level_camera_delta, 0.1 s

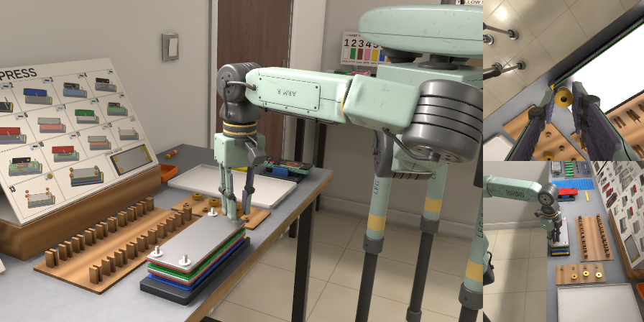R 4 365 836, 0 100 0, -90 0 -44, 24. Base. Camera 1306, 1 31 95, 100 -3 0

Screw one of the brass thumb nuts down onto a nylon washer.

R500503500500500500489 B500500500
